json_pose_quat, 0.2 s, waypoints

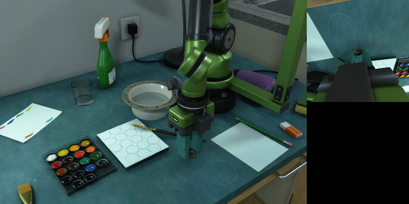R 253 166 44, 0 0 -100, 100 -2 0, 27. Camera 654 544 525, -52 -66 -54, -78 62 -1
{"arm": {"position": [0.253, 0.166, 0.044], "rotation": [0.000, -0.716, -0.699, 0.000], "gripper": 0.027}}

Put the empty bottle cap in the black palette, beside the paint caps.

{"arm": {"position": [0.330, 0.122, 0.056], "rotation": [0.000, -0.719, -0.695, -0.001], "gripper": 0.025}}
